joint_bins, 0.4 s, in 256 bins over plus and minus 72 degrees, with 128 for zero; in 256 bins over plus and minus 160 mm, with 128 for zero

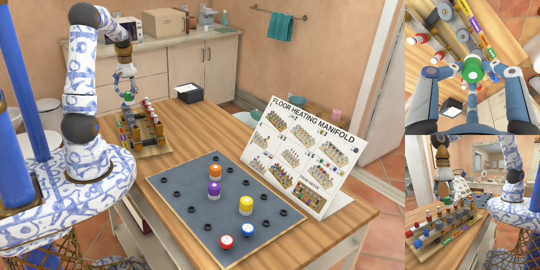R joints -52 23 -2 98 1 59 -52, 353 355 201, -1 0 -100, -20 98 0, 38, tips 0 -27 146, 24 14 146, -23 13 146. Torso joints 592. Base. Camera -97 -944 801, 47 71 -52, 84 -54 1

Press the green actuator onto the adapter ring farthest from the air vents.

125 145 133 108 126 131 123 41 128 128 128 128 128 128 128 128 128 128 128 128 128
